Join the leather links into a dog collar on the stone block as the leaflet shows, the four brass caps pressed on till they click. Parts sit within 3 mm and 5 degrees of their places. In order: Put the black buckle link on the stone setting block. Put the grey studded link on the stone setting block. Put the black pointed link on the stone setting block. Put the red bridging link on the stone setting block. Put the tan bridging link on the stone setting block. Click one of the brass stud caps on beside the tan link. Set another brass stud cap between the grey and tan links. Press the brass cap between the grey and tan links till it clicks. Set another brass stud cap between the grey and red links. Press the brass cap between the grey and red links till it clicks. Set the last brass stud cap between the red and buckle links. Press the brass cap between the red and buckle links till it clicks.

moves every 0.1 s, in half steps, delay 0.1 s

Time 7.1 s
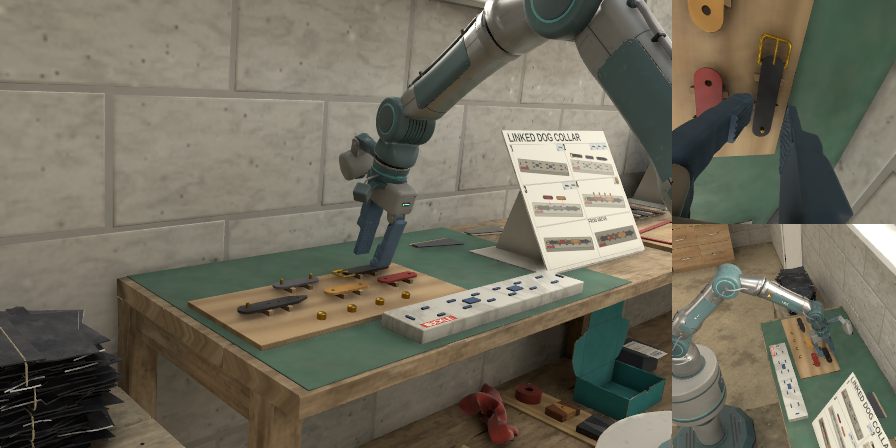C512 R518579546482595524443470576036e570472456

R524500518500494500500
R514500510
hold
hold
hold
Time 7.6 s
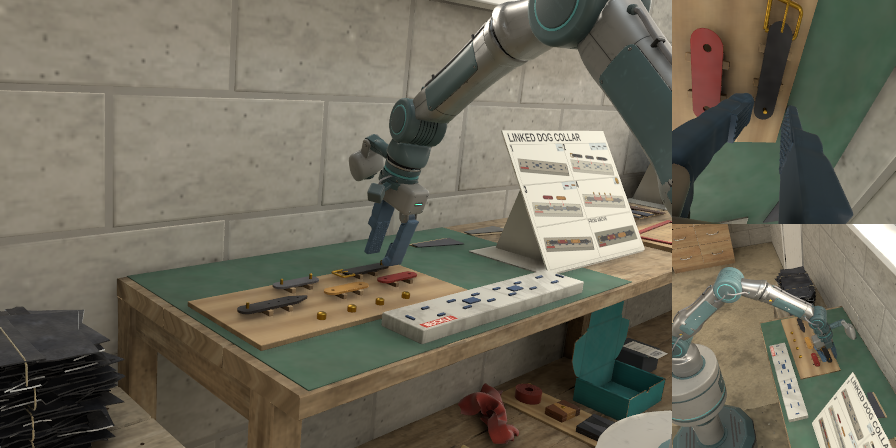C512 R523580551481595523440470574036e572474459

R487494485500498500500
R478492474500496500500
R474490471500496500500
R478492474500496500500
R487494485
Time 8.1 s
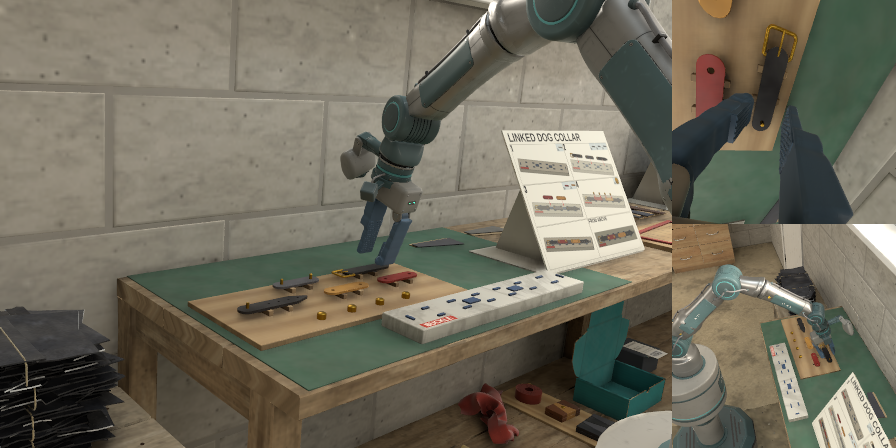C512 R519578546480595523438470573036e571473457

hold
R500498498
hold
R500498498500500500497
R501504496500500500497
R501512494
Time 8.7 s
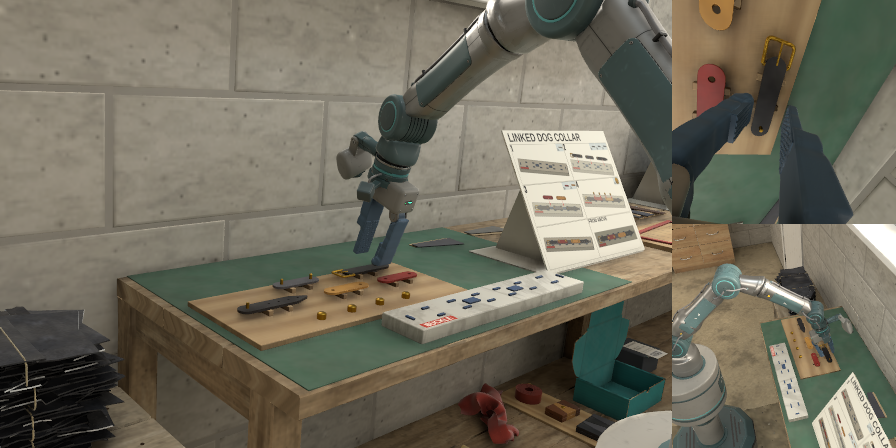C512 R518578545480595523438470572036e570472456

R501518494
R501518494
R501516496
R501512496
R506506491
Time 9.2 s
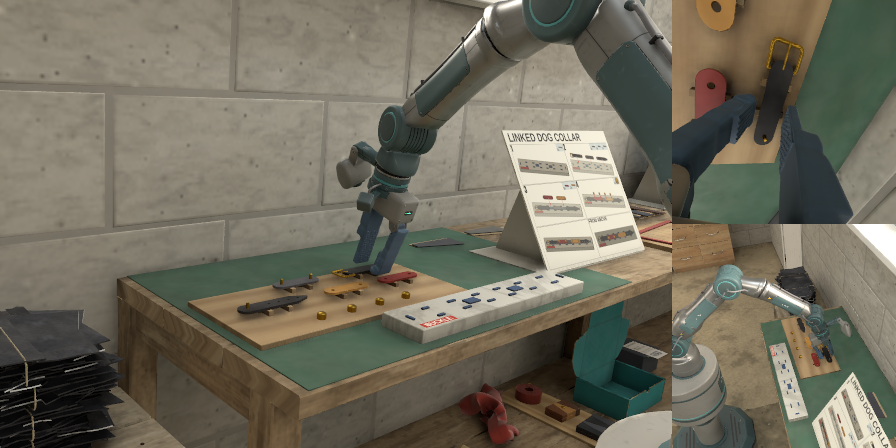C512 R518583544480595523438470572033e570473457

R509498488502500500496
R509496488
R507498489
R503502495
R500504498
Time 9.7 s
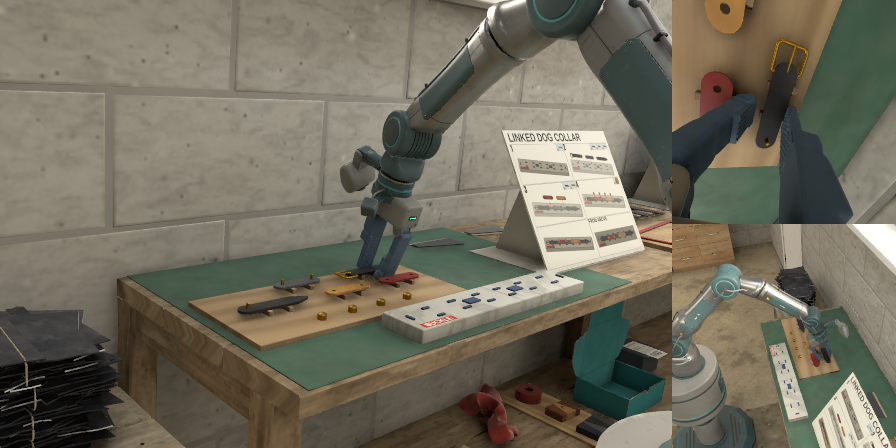C512 R520584542480595523438469572033e571472456

hold
hold
R500500498
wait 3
R500500498500500500492
hold
hold
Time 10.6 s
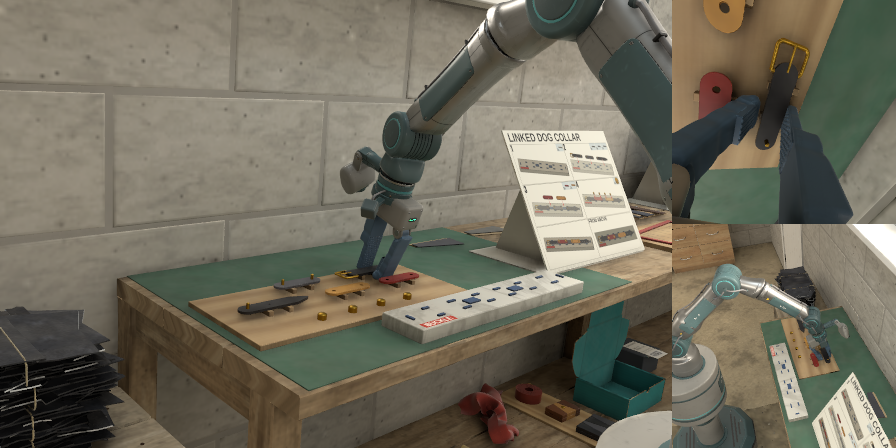C512 R520585542480595523438469572029e571472456

hold
R500500498500498500497
R500502498500498500497
R500502500
hold
